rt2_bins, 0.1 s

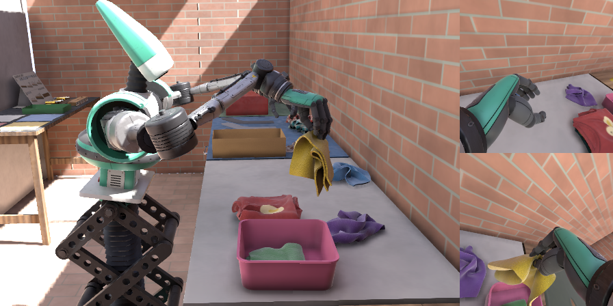R 585 -293 333, 31 -16 -94, 83 -45 35, 0, tips 5 35 123, 21 45 124, 3 52 128, -13 49 123, -28 49 110. L 551 222 289, 7 -68 -73, -99 2 -11, 40, tips 15 -19 124, 21 -74 126, 4 -74 125, -12 -75 122, -28 -77 109. Base. Camera 349 -1437 600, 0 96 -27, 100 0 -2

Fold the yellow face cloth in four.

0 131 136 132 128 128 121 255 128 128 128 128 128 128 128 128 128 128 128 128 128 128 128 128 115 131 119 130 134 149 128 128 128 128 128 128 128 128 128 128 128 128 128 128 128 128 128 128
